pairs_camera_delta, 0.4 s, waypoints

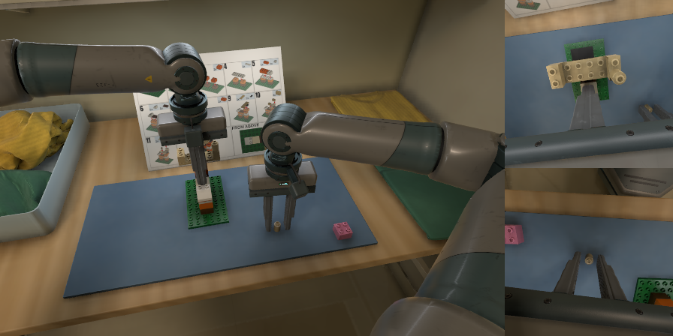R 57 126 689, 1 74 67, -100 7 -7, 31. L -116 22 692, 1 74 67, 98 -15 15, 0. Camera 585, -1 -74 -67

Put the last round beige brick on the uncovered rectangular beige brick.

R: position x=+0 y=+0 z=+0 rotation rx=-0.1 ry=+0.0 rz=+0.0 grip=-31 | L: position x=-1 y=+0 z=-1
